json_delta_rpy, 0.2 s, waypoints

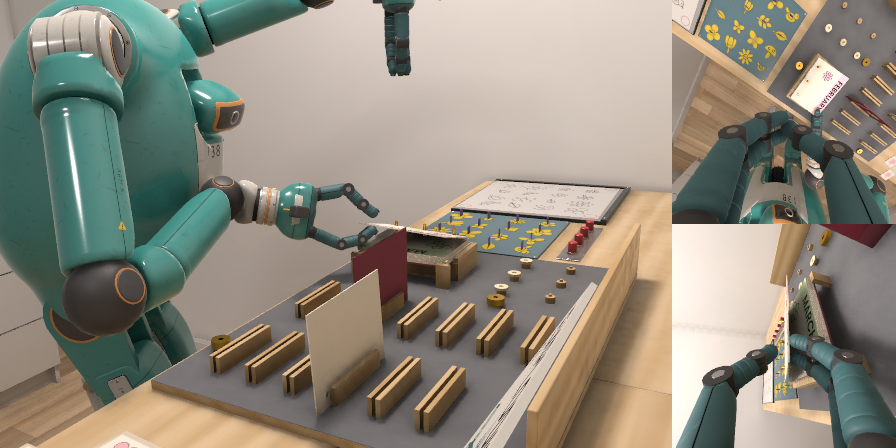R 396 -128 100, 98 4 -22, -20 -27 -94, 12, tips 0 -15 145, 12 14 147, -12 14 146. L 468 -18 336, 0 0 -100, -1 -100 0, 0, tips 0 5 145, 12 -3 146, -12 -3 146. Base. Camera 312 -1148 375, 3 96 -26, 100 -4 -5

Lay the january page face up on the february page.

{"right": {"position": {"x": -24.0, "y": 6.6, "z": 3.2}, "thumb": {"thumb_x": 0.0, "thumb_y": -0.2, "thumb_z": 0.0}, "index": {"index_x": 0.0, "index_y": 0.1, "index_z": -0.1}, "middle": {"middle_x": 0.0, "middle_y": 0.4, "middle_z": 0.5}}, "left": {"position": {"x": -0.1, "y": -0.4, "z": 0.4}, "thumb": {"thumb_x": 0.0, "thumb_y": -1.0, "thumb_z": -0.6}, "index": {"index_x": 0.0, "index_y": 1.0, "index_z": -0.2}, "middle": {"middle_x": 0.0, "middle_y": 1.0, "middle_z": -0.2}}, "base": {"forward": -0.2, "left": -0.6, "turn_left": 0.0}}
